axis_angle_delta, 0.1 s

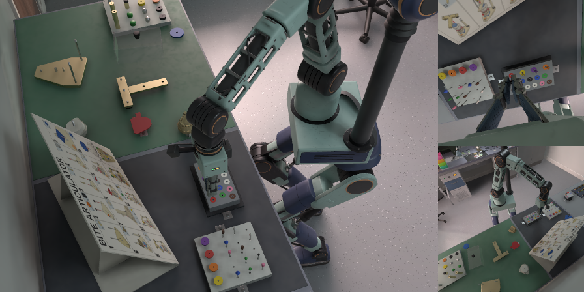R 351 333 93, 0 0 -100, 30 -95 0, 6. Base. Camera 325 976 1138, 0 -60 -80, -100 1 -1

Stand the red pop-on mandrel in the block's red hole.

position: 0.1 0.0 -1.0; gripper: 0.0
base: 0.0 0.0 0.0
